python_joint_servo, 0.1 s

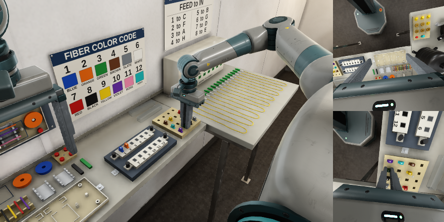R joints 98 55 -113 114 -92 74 -32, 538 -314 35, -1 0 -100, 100 2 -1, 11. L joints 125 53 -98 122 119 -96 70, 453 259 317, 0 0 -100, 0 100 0, 128. Torso joints 751. Base. Camera 98 319 627, 54 -63 -56, -76 -65 0
right.servo_j([1.715, 0.959, -1.967, 1.994, -1.608, 1.283, -0.567])
right.gripper.move(0.011)
left.servo_j([2.183, 0.923, -1.704, 2.135, 2.070, -1.676, 1.215])
left.gripper.move(0.128)
torso.move(0.751)
base.move(0.000, 0.000, 0.000)

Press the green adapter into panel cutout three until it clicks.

right.servo_j([1.748, 0.960, -1.947, 2.002, -1.573, 1.319, -0.567])
right.gripper.move(0.001)
